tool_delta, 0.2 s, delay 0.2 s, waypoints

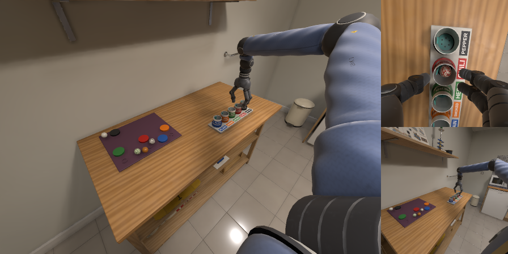R 335 528 895, 2 100 -2, 67 -3 -75, 56, tips 0 -40 177, 15 38 178, -15 38 178. Base. Head -24 40. Camera 626, 0 64 76, 100 0 0

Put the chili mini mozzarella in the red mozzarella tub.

R500500488500500500501t500500500i500501500m500500500 B500501500
